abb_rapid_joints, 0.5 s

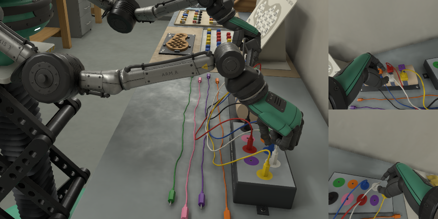R joints 55 13 -16 54 16 -63 28, 717 -234 120, 9 21 -97, 95 -30 2, 9, tips 15 29 124, 15 64 125, 6 43 74, -10 40 70, -21 39 60. L joints 55 12 -33 73 15 -76 49, 675 105 167, 10 -22 -97, -95 -30 -3, 9, tips 15 -29 124, 15 -65 126, 6 -43 73, -10 -40 69, -21 -39 59. Torso joints 309. Base. Camera 555 -814 508, -12 86 -49, 99 14 1
T_ROB_R: MoveAbsJ [55.3,12.6,-15.8,54.3,16.2,-63.4,27.9], vmax, fine, tool0;
T_ROB_R: g_MoveTo 9.3;
T_ROB_R: Set_thumb [15.2,29.5,124.3];
T_ROB_R: Set_index [15.2,64.3,125.3];
T_ROB_R: Set_middle [6.2,43.2,73.7];
T_ROB_R: Set_ring [-10.2,39.9,69.9];
T_ROB_R: Set_little [-21.1,39.4,59.5];
T_ROB_L: MoveAbsJ [54.7,11.8,-32.8,72.8,15.3,-76.0,49.4], vmax, fine, tool0;
T_ROB_L: g_MoveTo 9.4;
T_ROB_L: Set_thumb [15.0,-29.4,124.1];
T_ROB_L: Set_index [15.5,-64.7,125.6];
T_ROB_L: Set_middle [6.5,-42.8,73.5];
T_ROB_L: Set_ring [-10.0,-40.1,68.6];
T_ROB_L: Set_little [-21.1,-39.4,59.5];
Set_torso [309.4];
Set_base [0.0,0.0,0.0];

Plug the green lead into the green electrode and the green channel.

T_ROB_R: MoveAbsJ [49.8,18.5,-19.0,74.9,13.1,-79.0,25.8], vmax, fine, tool0;
T_ROB_R: g_MoveTo 10.9;
T_ROB_R: Set_thumb [15.2,28.5,124.3];
T_ROB_R: Set_index [15.1,65.3,125.3];
T_ROB_R: Set_middle [6.1,43.7,74.2];
T_ROB_R: Set_ring [-10.2,39.9,66.4];
T_ROB_R: Set_little [-20.8,39.4,59.6];
T_ROB_L: MoveAbsJ [55.8,21.1,-33.9,86.1,18.3,-89.5,41.1], vmax, fine, tool0;
T_ROB_L: g_MoveTo 11.2;
T_ROB_L: Set_thumb [15.0,-28.4,124.1];
T_ROB_L: Set_index [15.4,-65.6,125.6];
T_ROB_L: Set_middle [6.5,-43.7,74.7];
T_ROB_L: Set_ring [-10.0,-40.0,65.9];
T_ROB_L: Set_little [-20.8,-39.4,59.6];
Set_base [0.1,0.1,0.0];
